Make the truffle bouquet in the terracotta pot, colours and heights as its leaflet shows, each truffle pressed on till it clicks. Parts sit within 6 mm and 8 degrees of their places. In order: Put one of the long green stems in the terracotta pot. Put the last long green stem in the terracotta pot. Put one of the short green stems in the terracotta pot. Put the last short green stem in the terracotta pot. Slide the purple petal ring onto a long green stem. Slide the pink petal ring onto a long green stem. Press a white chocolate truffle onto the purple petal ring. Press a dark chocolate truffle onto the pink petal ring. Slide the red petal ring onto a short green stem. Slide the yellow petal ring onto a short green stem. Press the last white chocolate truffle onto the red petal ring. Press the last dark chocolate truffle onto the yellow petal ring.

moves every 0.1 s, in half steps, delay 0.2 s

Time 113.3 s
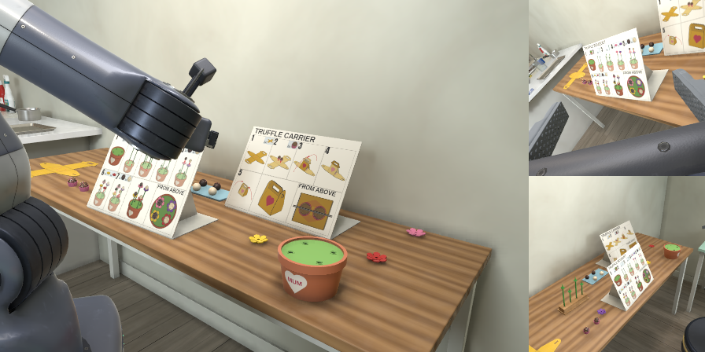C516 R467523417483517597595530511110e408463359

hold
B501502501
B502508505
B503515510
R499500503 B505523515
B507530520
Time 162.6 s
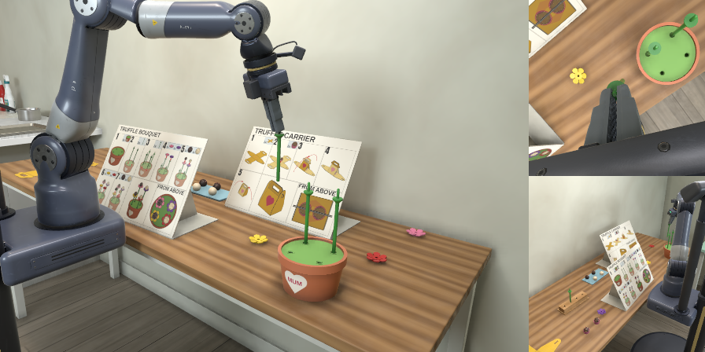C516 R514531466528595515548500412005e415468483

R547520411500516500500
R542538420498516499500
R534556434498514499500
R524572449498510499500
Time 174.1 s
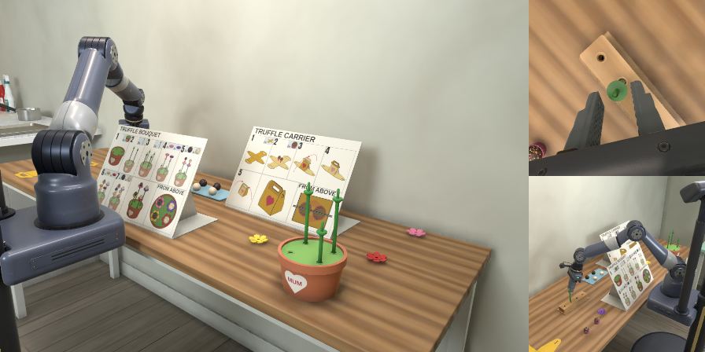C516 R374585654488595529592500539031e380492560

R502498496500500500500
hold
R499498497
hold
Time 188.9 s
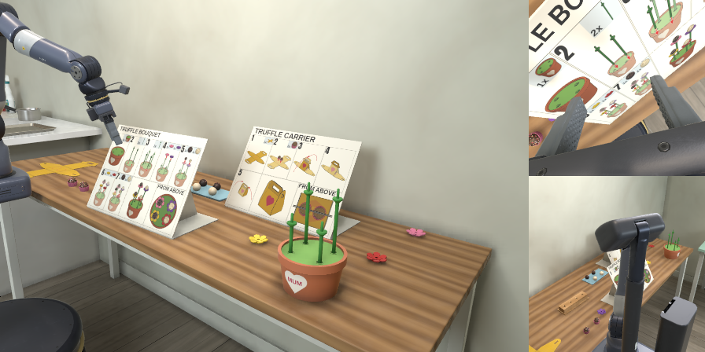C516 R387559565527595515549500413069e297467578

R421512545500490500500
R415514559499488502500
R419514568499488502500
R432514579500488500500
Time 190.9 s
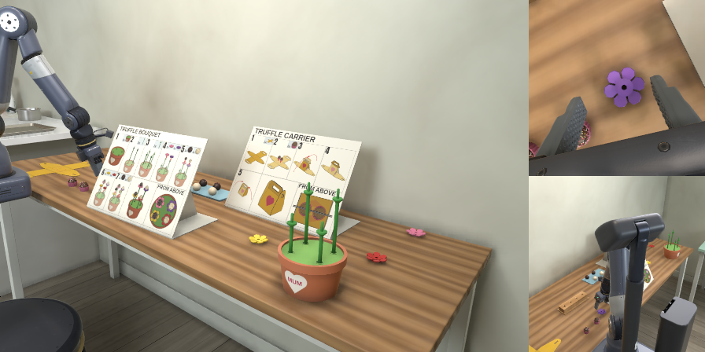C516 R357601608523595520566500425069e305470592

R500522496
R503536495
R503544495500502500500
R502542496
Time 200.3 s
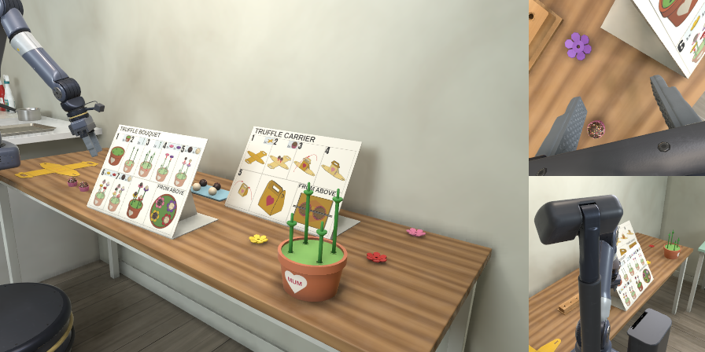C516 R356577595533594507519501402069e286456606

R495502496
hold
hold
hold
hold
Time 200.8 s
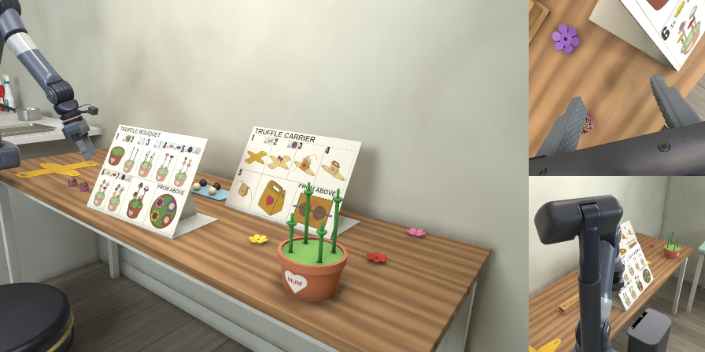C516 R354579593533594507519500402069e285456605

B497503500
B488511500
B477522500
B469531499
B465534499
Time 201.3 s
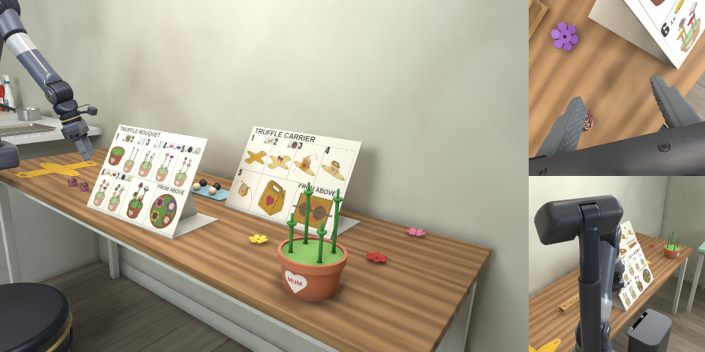C516 R350579592532594506519500402069e278456604

B468531500
B476523500
B487513500
hold
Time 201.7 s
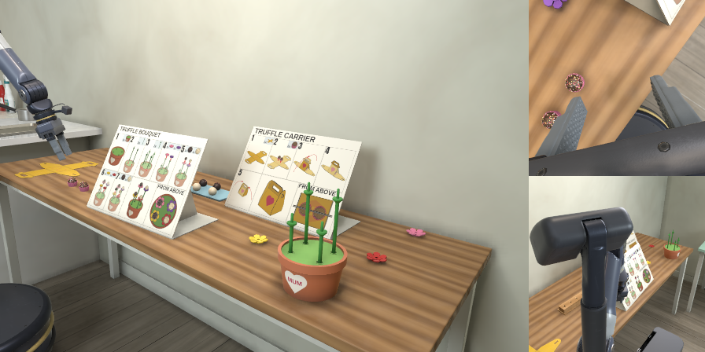C516 R330578589533594507519500402069e260456601

hold
hold
hold
R499500502
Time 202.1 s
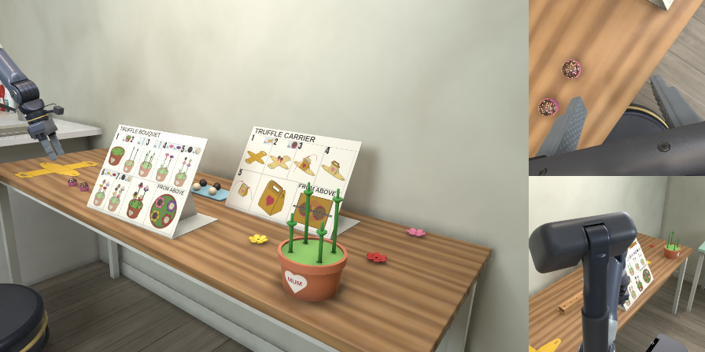C516 R328579589533594506519500402069e259456601

R512504508
R529508518501500498500
R552518531501500494500
R572524543502502492500
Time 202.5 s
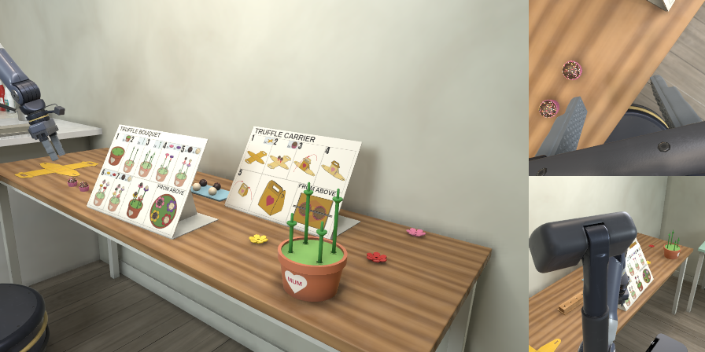C516 R329579590533594507519500402069e261458602

R583528549502502492500
R588528553500502491500
R588528553500502491500
R586528552503502490500
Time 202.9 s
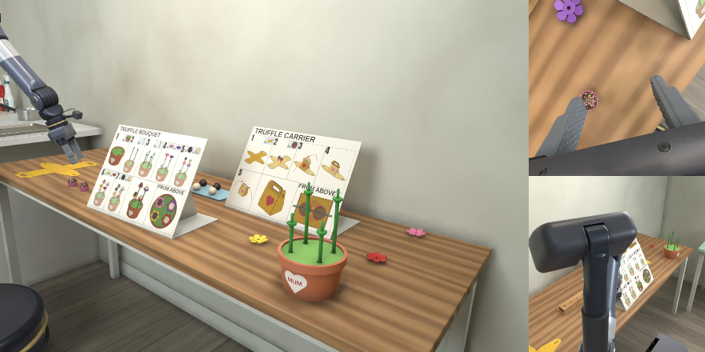C516 R343584599537593507518500402069e269463605

R588528553503502490500
R584528551503500490500
R578532546502500492500
R566534538502502492500
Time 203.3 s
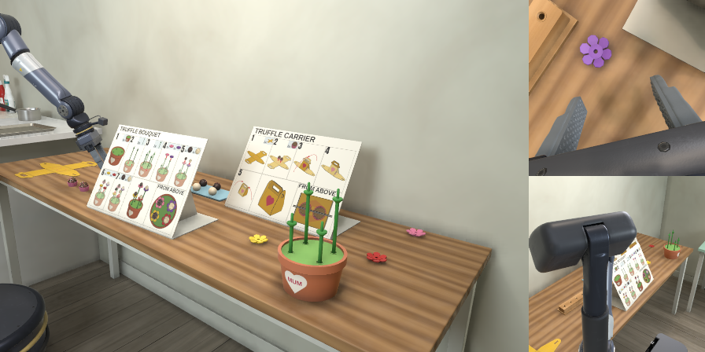C516 R363591610543590507516500401069e281474611

R541534526
R517530510
R505516503
hold
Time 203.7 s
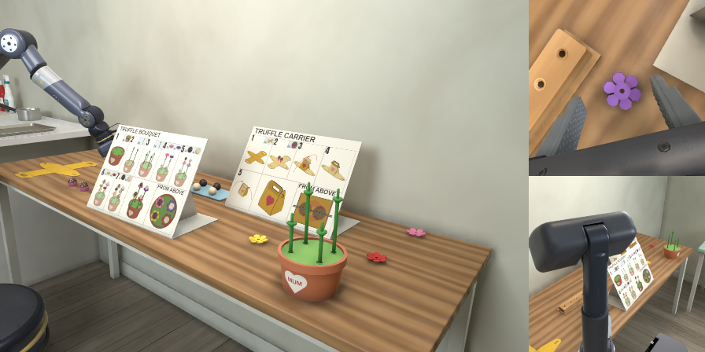C516 R377600619547588508516500401069e291487615

hold
hold
R498510499
R498522499
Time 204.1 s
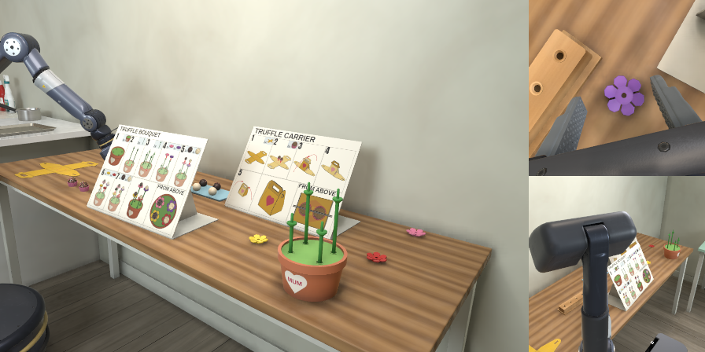C516 R378601619548588508516500401069e291488615

R499536497498500499500
R499542497
R498542499
R498536499
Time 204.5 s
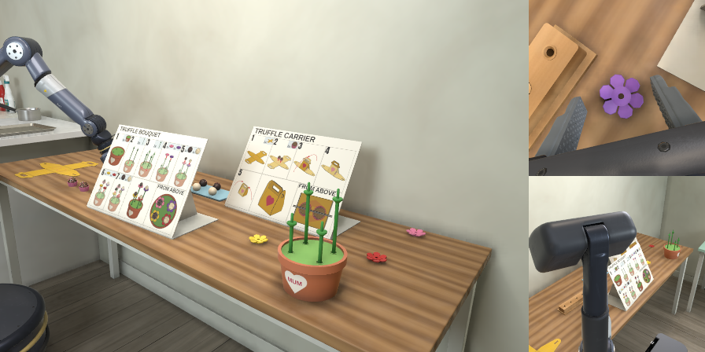C516 R378608619548588507516499401069e294493615

R498526499
R498516499
hold
hold
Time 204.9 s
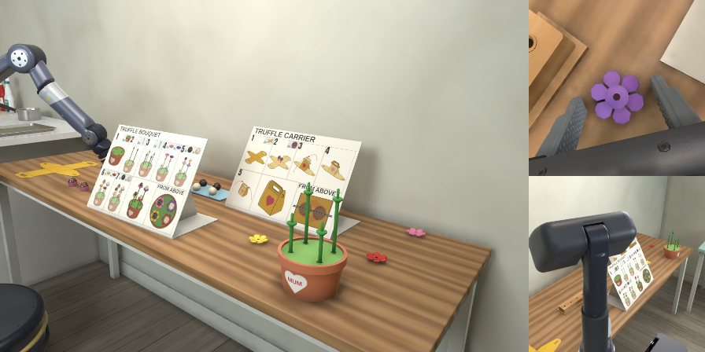C516 R378614619548588507516499401069e296497615

hold
R497498501500500500476
hold
hold
hold
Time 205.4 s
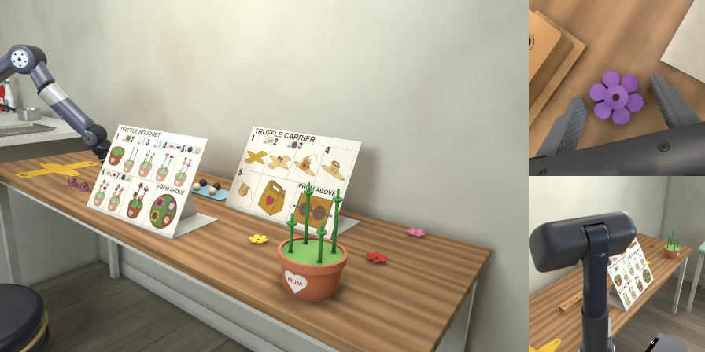C516 R378615619548588507516499401063e296497615

hold
hold
R498490499
R498474499
R489450499501498498500
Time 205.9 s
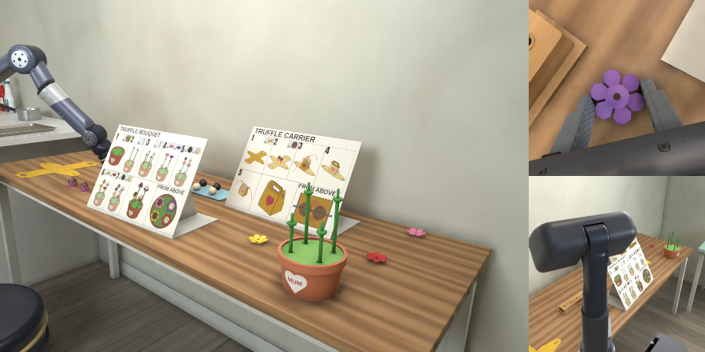C516 R378615619548588507516499401050e296497615

R472426498
R450416494500496500500
R430424493499494502500
R418428492499492502500
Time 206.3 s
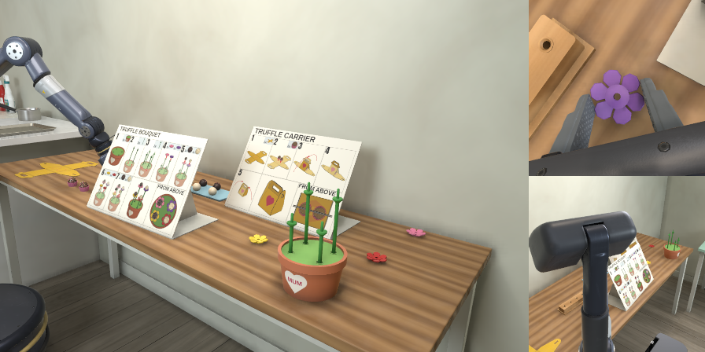C516 R374602618549587508517500401050e289484615

R413430492502492501500
R413430492502492501500
R415432493499492502500
R413432492499492502500
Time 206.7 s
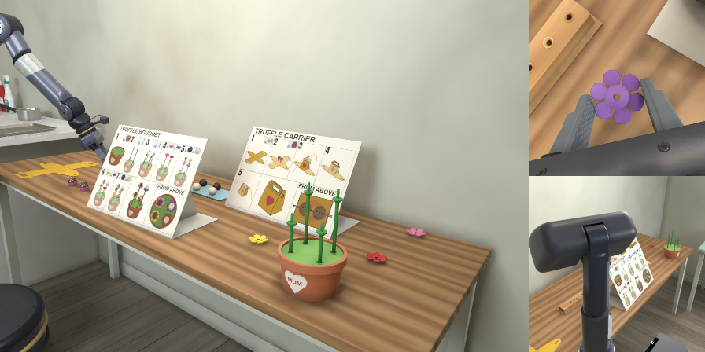C516 R356587617548587511522500403050e274466613

R414432490500494500500
R416430491500494500500
R415430493501492503500
R415432493501492503500
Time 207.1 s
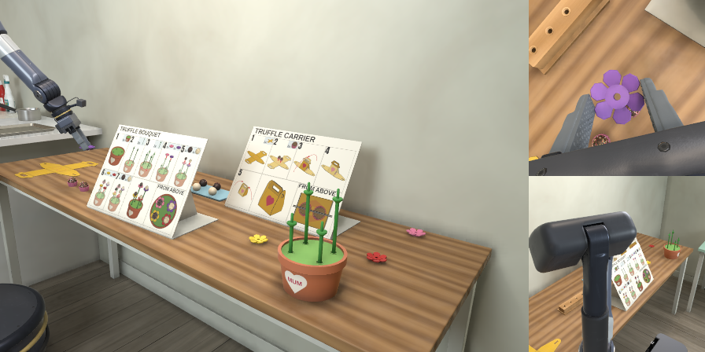C516 R338571615548587513527499404050e254453612

R415432493500492500500
R418432492500492500500
R419434493499492502500
R432444494499494502500
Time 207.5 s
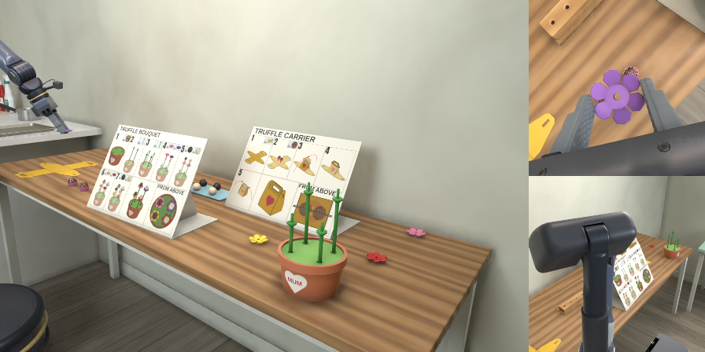C516 R319556613547587516533500406050e229444613

R453462495499496502500
R475478497
R489492499502498501500
R498498499
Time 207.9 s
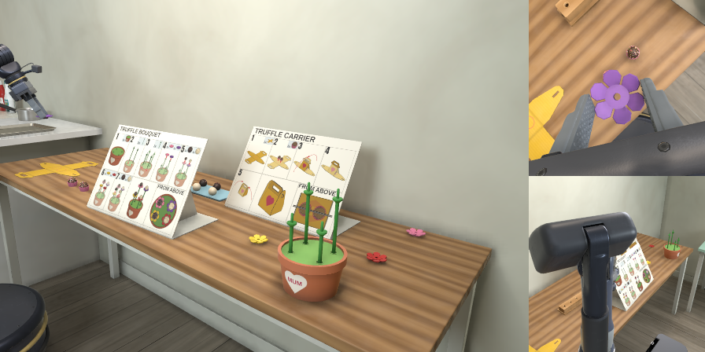C516 R306545612545587517537499407050e213443616

R503500499500500500500
hold
R500500500
hold
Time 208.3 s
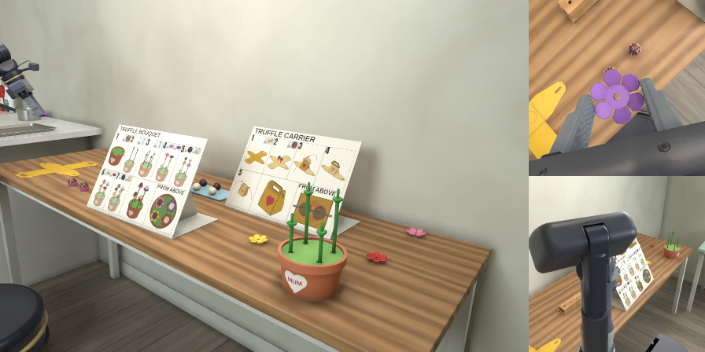C516 R305545612545587518537500407050e212443616

hold
R502500501
hold
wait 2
B500499500
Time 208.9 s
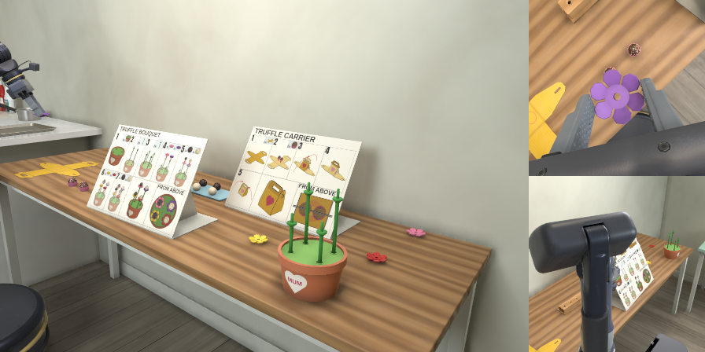C516 R306545612545587518537500407050e213443616

B500496500
R501500498 B501492500
B501487500
B501483500
B502479500
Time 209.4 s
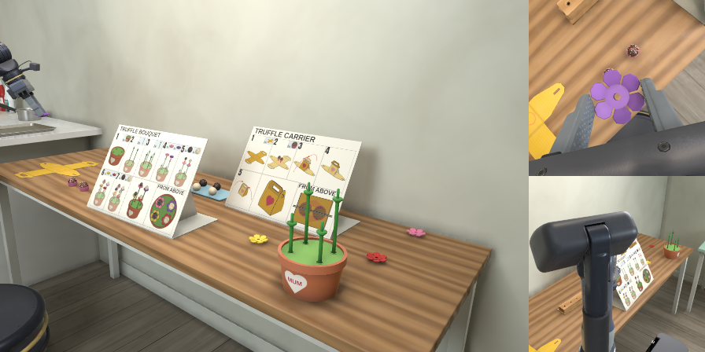C516 R307545611545587518537500407050e215443614

B502475500
B502471500
B502467500
B503462500
